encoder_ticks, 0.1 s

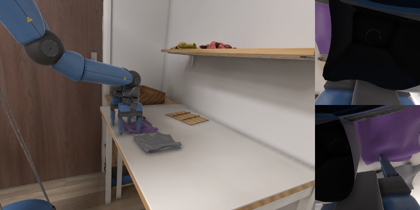R joints -19 25 54 0 -79 -71, 546 -57 15, 1 0 -100, 100 -1 1, 70. L joints -19 23 57 0 -80 -71, 539 57 16, 1 0 -100, -100 1 -1, 70. Torso joints 734. Base. Camera 309 -773 336, 44 86 -25, 90 -43 8
1834,2331,2666,2048,1152,1246,70,1831,2311,2698,2047,1141,1236,70,734,0,0,2048

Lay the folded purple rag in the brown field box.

1826,2295,2718,2049,1132,1254,70,1824,2282,2736,2048,1124,1241,70,734,0,0,2048
